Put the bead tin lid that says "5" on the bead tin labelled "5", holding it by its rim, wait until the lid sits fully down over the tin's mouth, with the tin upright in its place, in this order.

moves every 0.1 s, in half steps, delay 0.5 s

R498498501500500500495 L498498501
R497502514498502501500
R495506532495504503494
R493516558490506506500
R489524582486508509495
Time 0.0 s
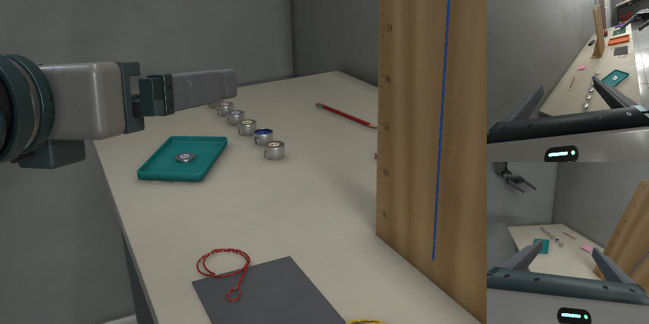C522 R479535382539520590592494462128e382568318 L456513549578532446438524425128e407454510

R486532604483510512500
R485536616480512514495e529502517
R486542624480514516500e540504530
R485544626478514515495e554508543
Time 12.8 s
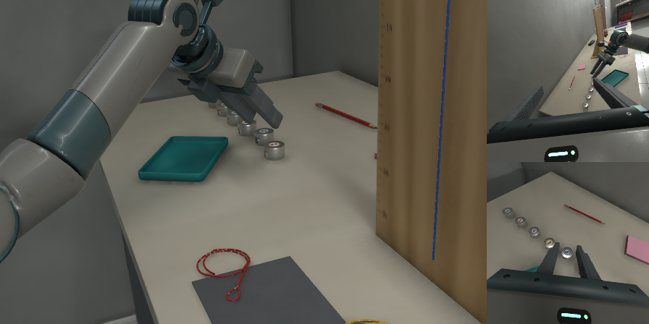C522 R503575474544571554578500437044e423568382 L456513549578532446438524425128e407454509

R484478482
R490488489
hold
hold
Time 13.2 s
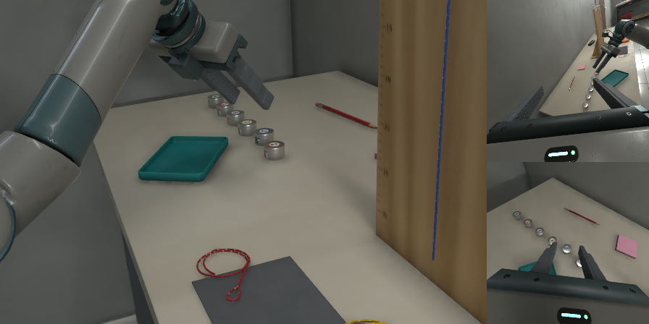C522 R498566468545571554577500437056e424567378 L456513549578532446438524425128e407454509

hold
hold
hold
hold
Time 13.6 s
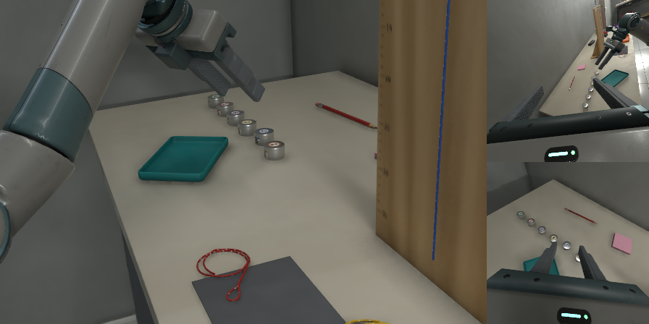C522 R495562465545571554577500437056e425566375 L456513549578532446438524425128e407454509

hold
hold
hold
hold
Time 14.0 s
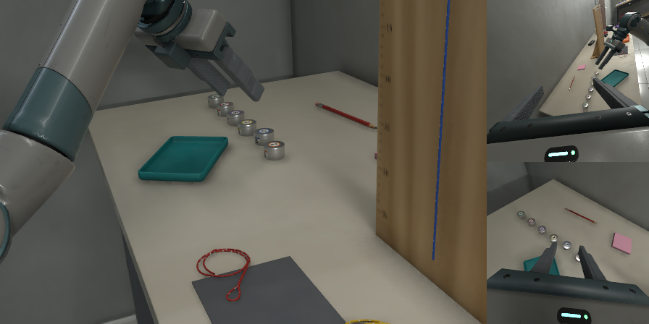C522 R495562465544571554577500437056e425566375 L456513549578532446438524425128e407454509

hold
hold
hold
hold
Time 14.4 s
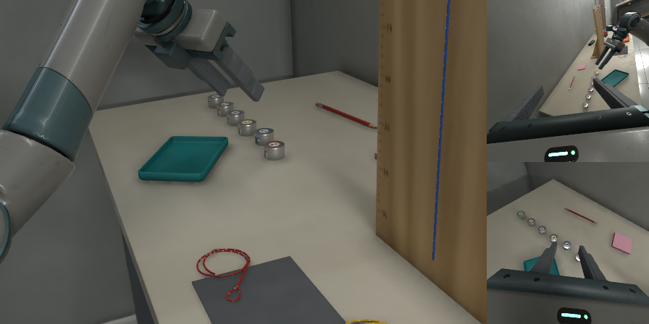C522 R495562465544571554577500437056e425566375 L456513549578532446438524425128e407454509

hold
hold
hold
hold
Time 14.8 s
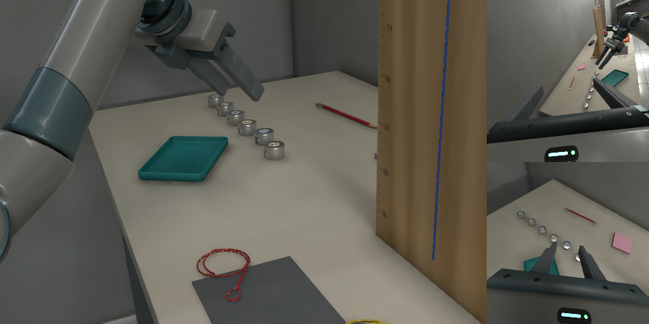C522 R495562465544571554577500437056e425566375 L456513549578532446438524425128e407454509

hold
hold
hold
hold
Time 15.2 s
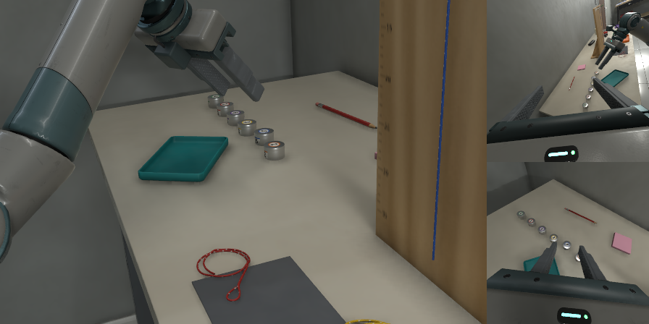C522 R495562465544571554577500437056e425566375 L456513549578532446438524425128e407454509

done
